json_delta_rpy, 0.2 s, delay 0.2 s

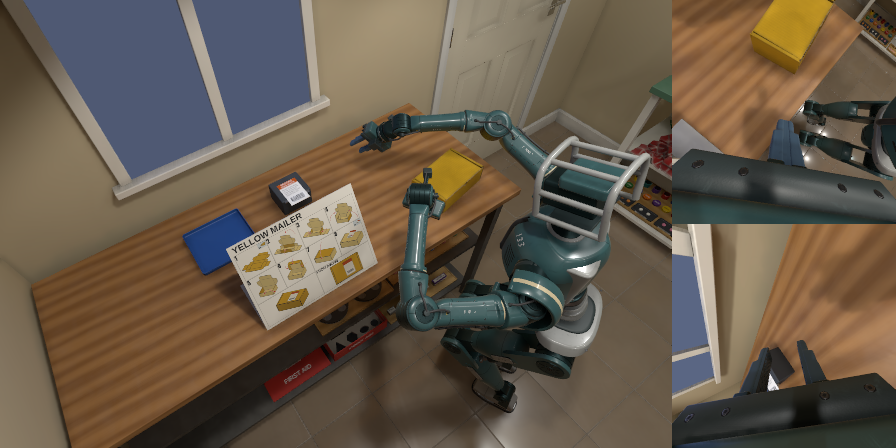R 752 -124 1017, 73 12 -67, -61 -32 -73, 37. L 400 78 1063, 4 -49 -87, -100 -5 -2, 0. Base. Camera 160 914 2095, 35 -51 -79, -85 -52 -5

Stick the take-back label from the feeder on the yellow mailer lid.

{"base": {"forward": 12.0, "left": 22.8, "turn_left": 3.7}}
